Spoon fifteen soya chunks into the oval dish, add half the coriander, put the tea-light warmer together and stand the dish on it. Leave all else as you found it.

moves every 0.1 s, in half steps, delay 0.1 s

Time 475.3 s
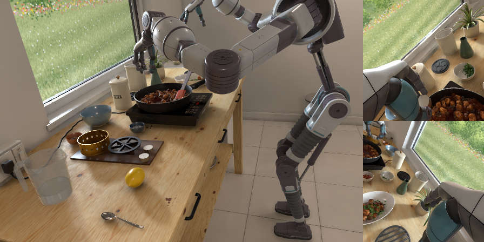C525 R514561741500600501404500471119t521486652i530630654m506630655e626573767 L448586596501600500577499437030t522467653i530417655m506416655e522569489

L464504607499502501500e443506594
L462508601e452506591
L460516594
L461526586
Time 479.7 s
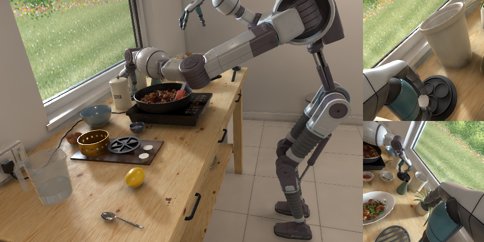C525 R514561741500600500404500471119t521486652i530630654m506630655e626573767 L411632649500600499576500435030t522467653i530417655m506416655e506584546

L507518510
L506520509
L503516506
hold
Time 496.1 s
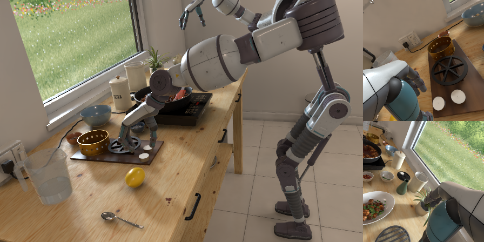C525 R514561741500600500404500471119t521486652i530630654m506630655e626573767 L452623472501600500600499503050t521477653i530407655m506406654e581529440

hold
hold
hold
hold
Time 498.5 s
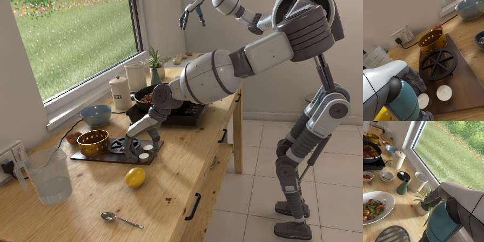C525 R514561741500600500404500471119t521486652i530630654m506630655e626573767 L451637478501600500600499503050t521477653i530407655m506406654e576536442

Lt500495500i500504500m500503500
Lt500493500i500505500m500505500
Li500505500m500505500
Lt500495500i500505500m500505500
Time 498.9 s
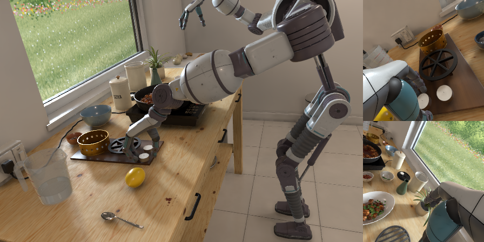C525 R514561741500600500404500471119t521486652i530630654m506630655e626573767 L451637478501600500600499503042t521472653i530411655m506410654e576536442

Lt500496500i500505500m500505500
Lt500496500i500505500m500505500
Lt500496500i500505500m500505500
Lt500501500i500501500m500501500
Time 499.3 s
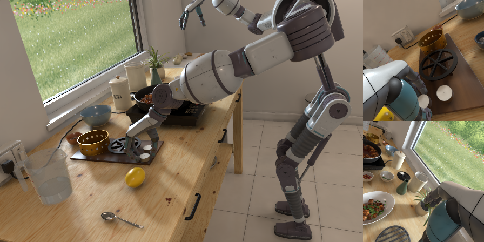C525 R514561741500600500404500471119t521486652i530630654m506630655e626573767 L451637478501600500600499503033t521468653i530416655m506415655e576536442

Lt501496499i500503499
Lt501491498i499505499m500502499
Lt501487497i499507498m500503499
hold
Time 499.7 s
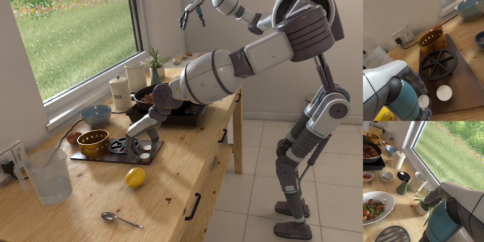C525 R514561741500600500404500471119t521486652i530630654m506630655e626573767 L451637478501600500600499503031t521467653i530417655m506416655e576536442

Li500508498m500505499
hold
L500488500
L500468500
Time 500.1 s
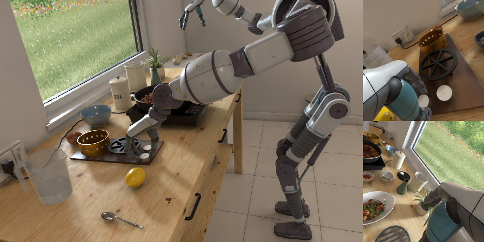C525 R514561741500600500404500471119t521486652i530630654m506630655e626573767 L451637478501600500600499503030t521467653i530417655m505417655e577536442

L499454499
L500452500
L499464501
L499482501
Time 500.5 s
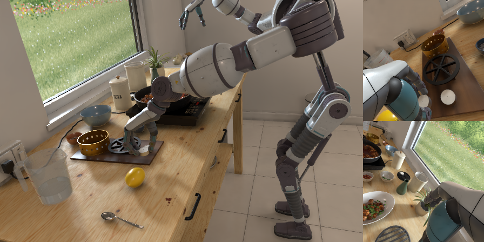C525 R514561741500600500404500471119t521486652i530630654m506630655e626573767 L451628478500600500600500503030t521467653i530417655m505417655e579532441

hold
hold
hold
hold
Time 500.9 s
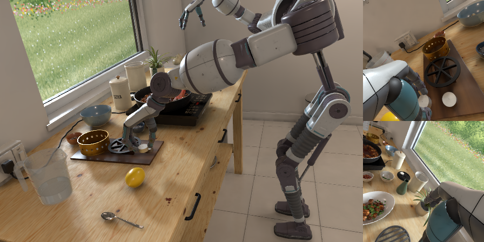C525 R514561741500600500404500471119t521486652i530630654m506630655e626573767 L451627478501600500600499503030t521467653i530417655m505417655e579532441

hold
hold
hold
hold
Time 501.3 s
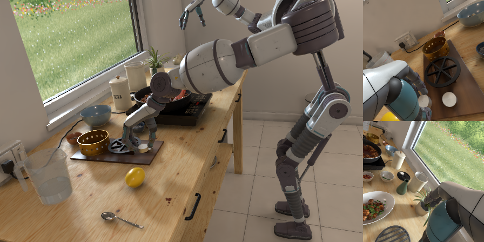C525 R514561741500600500404500471119t521486652i530630654m506630655e626573767 L451627478501600500600499503030t521467653i530417655m505417655e579532441

hold
hold
hold
hold
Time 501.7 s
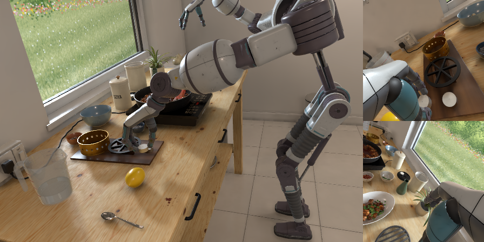C525 R514561741500600500404500471119t521486652i530630654m506630655e626573767 L451627478501600500600499503030t521467653i530417655m505417655e579532441

hold
hold
hold
hold
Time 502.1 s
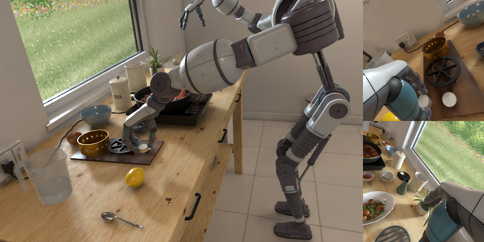C525 R514561741500600500404500471119t521486652i530630654m506630655e626573767 L451627478501600500600499503030t521467653i530417655m505417655e579532441

L494484520
L489466544
L482448568500502500500
L479440582
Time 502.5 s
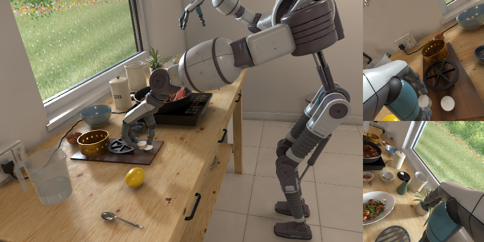C525 R514560741500600500404500471119t521486652i530630654m506630655e626573767 L450623484500600500600500503030t521467653i530417655m505417655e577534441

L476432590500504500500
L475430592
L475430592500504500500
L476432590e450542523
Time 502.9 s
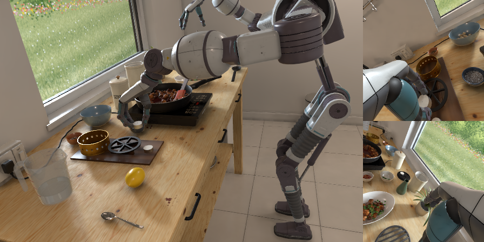C525 R514561741500600500404500471119t521486652i530630654m506630655e626573767 L445608502500600500600500500030t521467653i530417655m505417655e569543444

L475434592500504500500
L475434594
L475446597
L473452599500504500500
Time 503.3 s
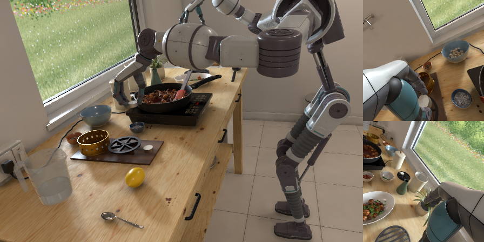C525 R514561741500600500404500471119t521486652i530630654m506630655e626573767 L440595521500600500600500498030t521467653i530417655m505417655e556552452

L473460601t500489498m501505498
L474468603500504500500
L473478607e423530570
L472486608497504500500
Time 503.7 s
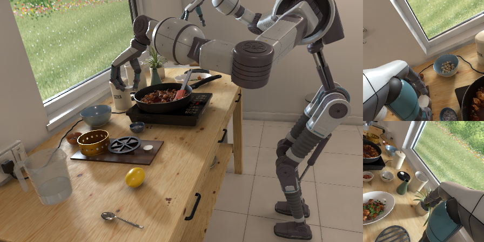C525 R514561741500600500404500471119t521486652i530630654m506630655e626573767 L434587542500600501600500496030t521467653i530418655m506417654e540560465

L470492610499504501500
L470500613500504500500
L470500613500504500500
L471498614e438514585
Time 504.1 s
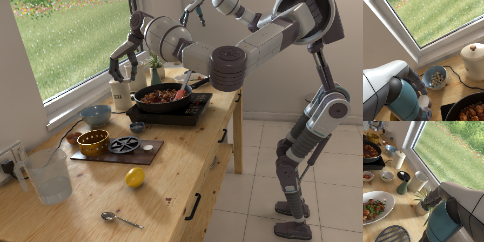C525 R514561741500600500404500471119t521486652i530630654m506630655e626573767 L428585566501600500600499493030t521467653i530418654m506417654e525566483

L471500614499504501500
L470500613500504503500
L470500613501504501500
L471502611501504501500
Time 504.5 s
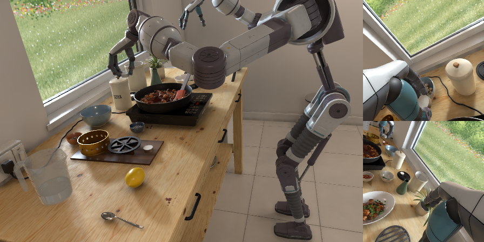C525 R514560741500600500404500471119t521486652i530630654m506630655e626573767 L422585589501600500600499490030t521467653i530418654m506417654e513568502

L473500613501504501500e458496594
L471500614499504501500e462492596
L470498613500504503500e466490600
L471500614500504503500e472492603
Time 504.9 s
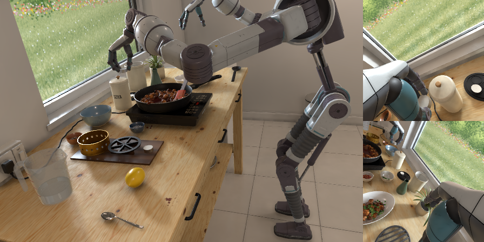C525 R514561741500600500404500471119t521486652i530630654m506630655e626573767 L416585613501600500599499487030t521467653i530418654m506417654e505566523

L470500613501504501500e474488603
L471504611e479488604
L472510603500504503500e486490597
L475518594e493492590
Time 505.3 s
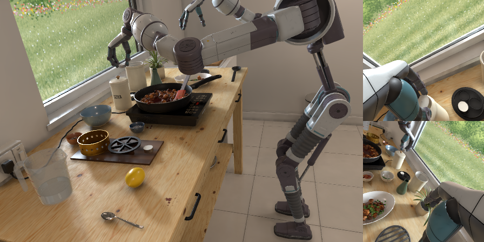C525 R514561741500600500404500471119t521486652i530630654m506630655e626573767 L410586637502600500599498485030t521467653i530418654m506417654e500563545

L479536579500502503500
L482550568501502501500
L484568552
L488584539
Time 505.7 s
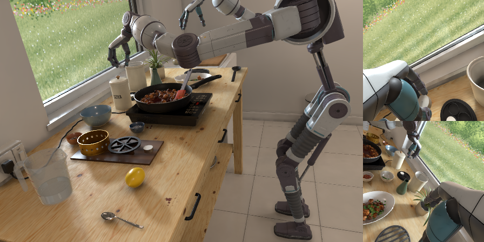C525 R514561741500600500404500471119t521486652i530630654m506630655e626573767 L406593653501600500599499483030t521467653i530418654m506417654e501565561

L493600524
L496610515e511546509
L497612508501502501500e513546504
L497606506e514544506
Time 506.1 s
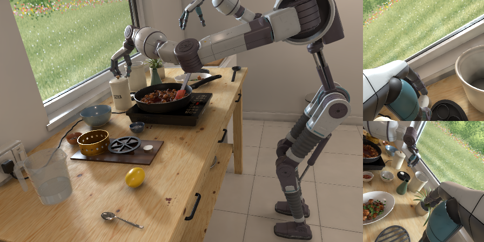C525 R514561741500600500404500471119t521486652i530630654m506630655e626573767 L404614659501600500599499483030t521467653i530418654m506417654e503573565

L499584504
L500562503
L500532500
hold
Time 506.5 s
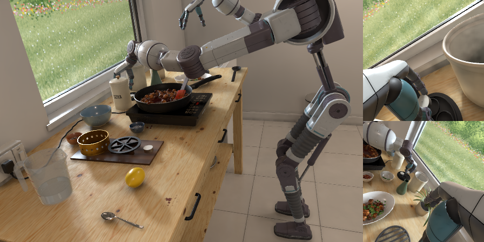C525 R514561741500600500404500471119t521486652i530630654m506630655e626573767 L404630660501600500598499482030t521467653i530418654m506417654e505579567

hold
L500500500
hold
hold
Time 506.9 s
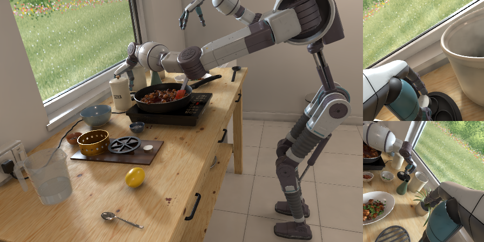C525 R514560741500600500404500471119t521486652i530630654m506630655e626573767 L404630660501600500598499482030t521467653i530418654m506417654e505579567

hold
hold
hold
hold
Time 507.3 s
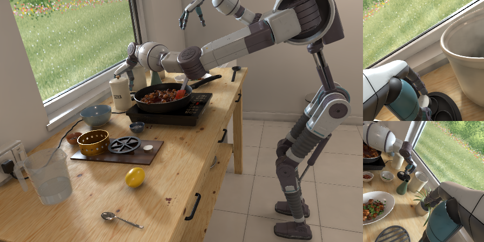C525 R514561741500600500404500471119t521486652i530630654m506630655e626573767 L404630660501600500598499482030t521467653i530418654m506417654e505579567

hold
hold
hold
hold
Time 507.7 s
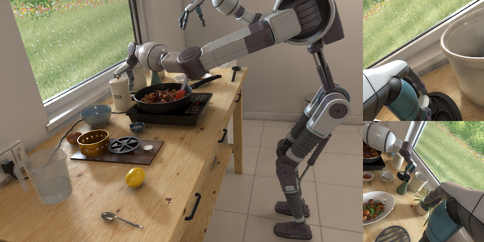C525 R514561741500600500404500471119t521486652i530630654m506630655e626573767 L404630660501600500598499482030t521467653i530418654m506417654e505579567

hold
Lt501488497
hold
hold
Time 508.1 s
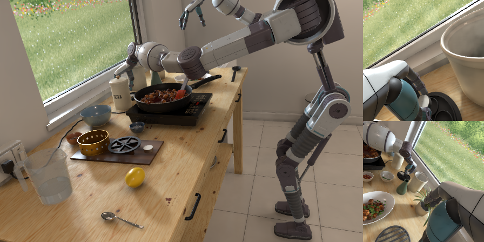C525 R514561741500600500404500471119t521486652i530630654m506630655e626573767 L404630660501600500598499482030t521467653i530418654m506417654e505579567

hold
hold
hold
hold
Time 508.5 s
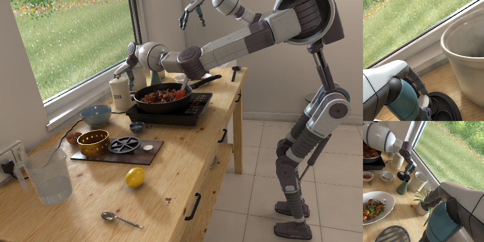C525 R514561741500600500404500471119t521486652i530630654m506630655e626573767 L404630660501600500598499482030t521467653i530418655m506417654e505579567

hold
hold
L501516504
L503530506
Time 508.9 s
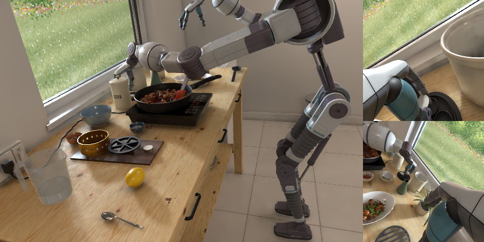C525 R514561741500600500404500471119t521486652i530630654m506630655e626573767 L404630660501600500598499482030t521467653i530418655m506417654e505579567

L503532506
L500520503
L500510500
hold
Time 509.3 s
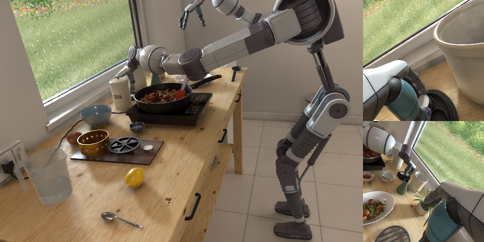C525 R514561741500600500404500471119t521486652i530630654m506630655e626573767 L404636660501600500598499482030t521467653i530418655m506417654e506582568

L500500500
hold
hold
hold
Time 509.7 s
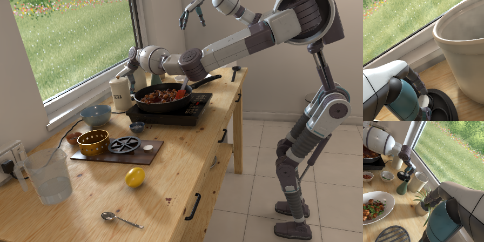C525 R514561741500600500404500471119t521486652i530630654m506630655e626573767 L404636660501600500598499482030t521467653i530418655m506417654e506582568

hold
hold
hold
hold
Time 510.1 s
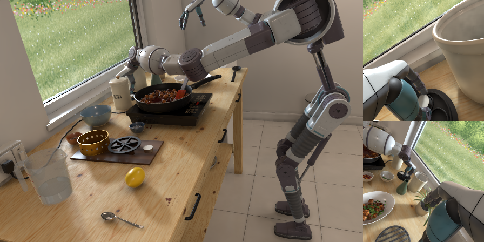C525 R514561741500600500404500471119t521486652i530630654m506630655e626573767 L404636660501600500598499482030t521467653i530418655m506417654e506582568

hold
hold
hold
hold
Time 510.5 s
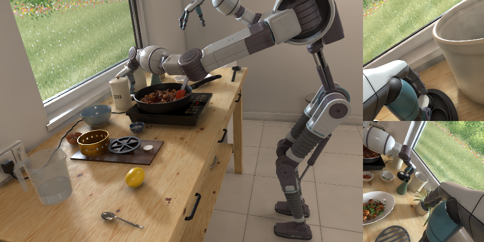C525 R514561741500600500404500471119t521486652i530630654m506630655e626573767 L404636660501600500598499482030t521467653i530418655m506417654e506582568

hold
hold
hold
hold
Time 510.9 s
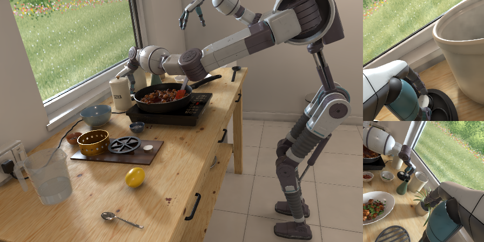C525 R514561741500600500404500471119t521486652i530630654m506630655e626573767 L404636660501600500598499482030t521467653i530418655m506417654e506582568

hold
hold
hold
hold
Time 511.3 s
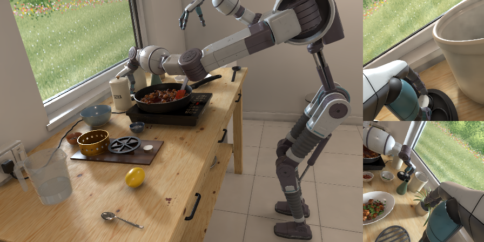C525 R514561741500600500404500471119t521486652i530630654m506630655e626573767 L404636660501600500598499482030t521467653i530418655m506417654e506582568

Lt502488497
hold
hold
hold
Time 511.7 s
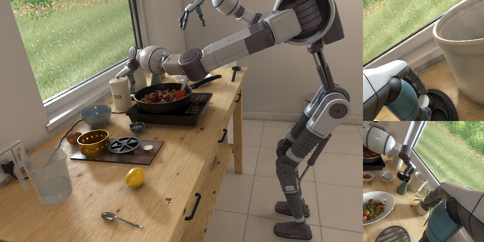C525 R514561741500600500404500471119t521486652i530630654m506630655e626573767 L404636660501600500598499482030t522467653i530418655m506417654e506582568

hold
Lt501489498i500506499
Lt500495499i500503499m500502499
Lt500501500i499500500m500499500
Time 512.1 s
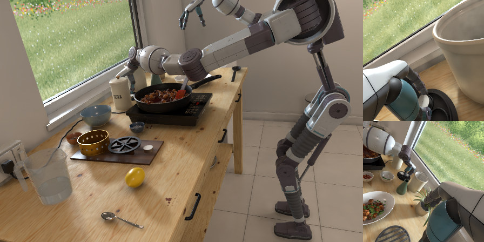C525 R514561741500600500404500471119t521486652i530630654m506630655e626573767 L404636660501600500598499482030t522467653i530417655m506417654e506582568

Li500499500
Lm500499500
Lt500501500i500499500m500499500
Lt500502500i500498500m500498500
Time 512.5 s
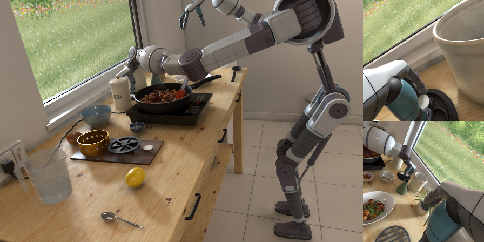C525 R514561741500600500404500471119t521486652i530630654m506630655e626573767 L404636660501600500598499482033t521469653i530416655m506415654e506582568

Lt500506500i500494500m500494500
Lt500508500i500491500m500492500
Li500493500
hold
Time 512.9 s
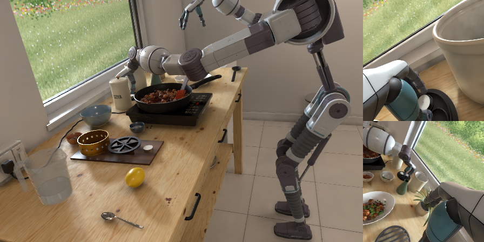C525 R514561741500600500404500471119t521486652i530630654m506630655e626573767 L404636660501600500598499482046t521475653i530409655m506408654e506582568

Lt500501500
hold
L500482500
L501458499
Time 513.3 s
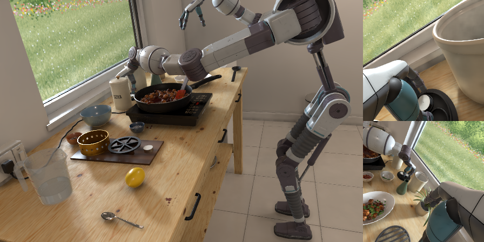C525 R514561741500600500404500471119t521486652i530630654m506630655e626573767 L404636660501600500598499482050t521477653i530407655m506407655e506581568

L510434490500502500500e488476470
L526424478500506500500e488478447
L539416465500510500500e490482429
L544408460500512500500e493480424
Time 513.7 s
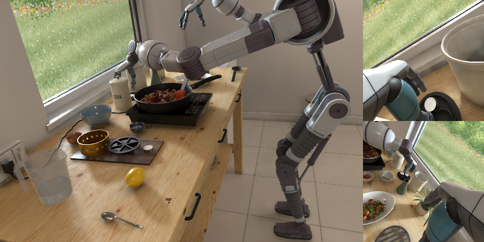C525 R514561741500600500404500471119t521486652i530630654m506630655e626573767 L407622658500600500598500480050t521477653i530407655m506407654e504577558

L549408455499512499500
L549408455500512497500
L547412454500514497500
L546418447500514497500
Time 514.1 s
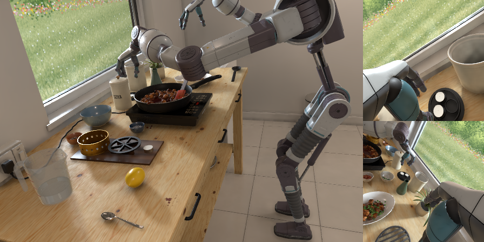C525 R514561741500600500404500471119t521486652i530630654m506630655e626573767 L417603649499600501596501471050t521477653i530407655m506407654e503573543

L545428440499516496500e502474428
L542438431499518496500e505476422
L539452423500518497500e514484417
L537462417500520497500e520490411
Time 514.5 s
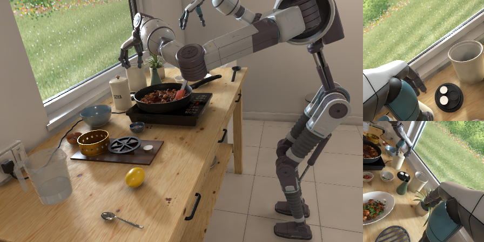C525 R514561741500600500404500471119t521486652i530630654m506630655e626573767 L427589636499600500592501460050t521477653i530407655m506407654e505570526

L534472409500522497500e527490407
L534486400500524497500
L530492393500524497500
L529498389500526497500
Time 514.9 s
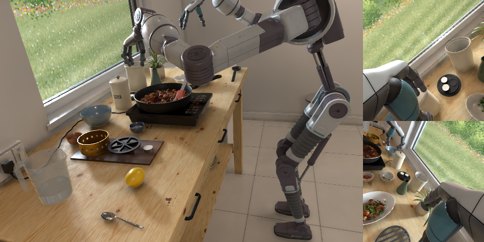C525 R514560741500600500404500471119t521486652i530630654m506630655e627573767 L434583617499600500584501446050t521477653i530407655m506407654e512568506

L529502389500526497500
L530500387500526497500
L530502387500526497500
L530500387500526497500e559480409
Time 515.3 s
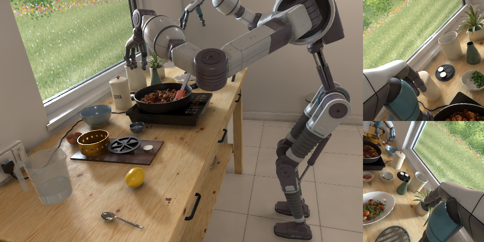C525 R514561741500600500404500471119t521486652i530630654m506630655e627573767 L440583594499600500573500431050t521477653i530407655m506407654e523567486

L529500389500526497500e562476415
L529500389500526497500
L527500387500526497500
L529504386500526497500
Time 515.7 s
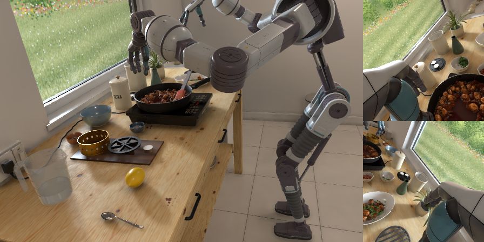C525 R514560741500600500404500471119t521486652i530630654m506630655e627573767 L446583571499600500559500419050t521477653i530407655m506407654e536562469

L529502386501526499500
L530500387500524497500
L529504389500524497500
L524508393500524497500
